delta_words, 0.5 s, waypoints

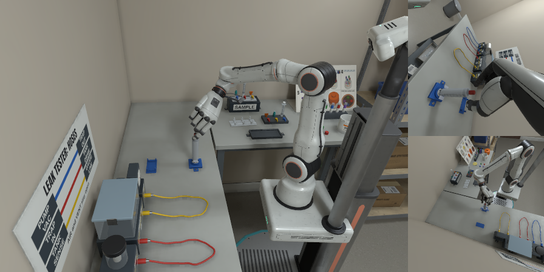R -18 679 1055, -56 83 1, -10 -6 -99, 30, tips 21 29 176, 22 99 178, 9 62 97, -14 58 86, -31 55 79. Base. Camera 863, 1 55 84, 100 -2 0

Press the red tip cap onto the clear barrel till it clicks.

R right 6 up 14 open 50t500465500i499537500m500500507r501498506l501500505 B500500500
